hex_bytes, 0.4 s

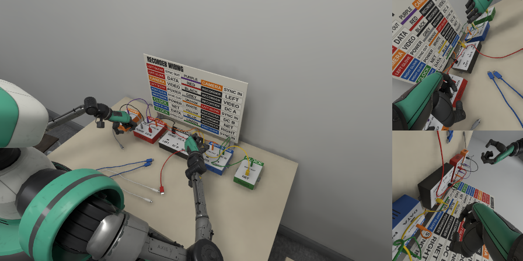R 19 760 696, 58 28 77, -80 0 60, 15, tips 17 26 106, 17 69 108, 6 44 74, -10 40 66, -21 39 59. L -347 782 781, -2 100 5, -92 0 -39, 12, tips 17 -28 107, 18 -67 108, 6 -43 74, -10 -40 66, -21 -39 60. Base. Camera 917, -1 70 71, 100 1 0

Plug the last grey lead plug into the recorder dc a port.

800800800800800800D7380080080080080080080080080080080080080080080057F9FCB81832A4E570DEB800800800800800800800800800800800800800800800800800800
